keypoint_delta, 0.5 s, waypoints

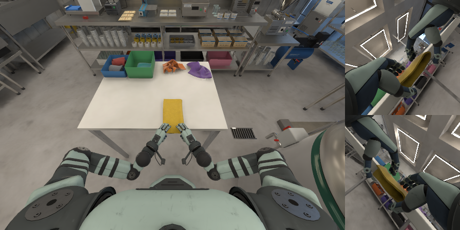R 43 614 296, -36 66 66, -32 -75 58, 55, tips 12 6 105, 18 73 105, 3 74 105, -10 74 102. L -31 614 294, 37 66 65, -32 75 -58, 56, tips 13 -5 105, 17 -73 105, 3 -74 105, -10 -74 103. Base. Head 0 56. Camera 1412, 0 83 56, 100 0 0

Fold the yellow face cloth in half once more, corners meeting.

R500506502501505497498498503t500500500i500500500m500500500r500500500 L500507502499504497502497502t500500500i500500500m500500501r500500500 B500500500
